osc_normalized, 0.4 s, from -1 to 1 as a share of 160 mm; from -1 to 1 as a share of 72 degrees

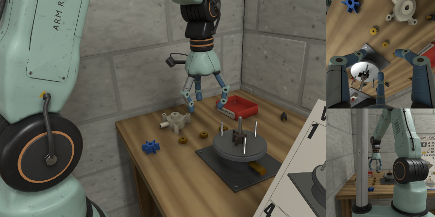R 341 237 129, 0 0 -100, 91 41 0, 74, tips 0 -45 147, 39 22 147, -39 23 147. Base. Camera 119 -375 421, 16 89 -42, 97 -21 -9

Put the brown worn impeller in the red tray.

[0.206, -0.488, 0.165, 0.000, 0.002, -0.125, -0.04, 0.000, 0.000, 0.000, 0.000, 0.000, 0.000, 0.000, 0.000, 0.000, 0.000, 0.000, 0.000]
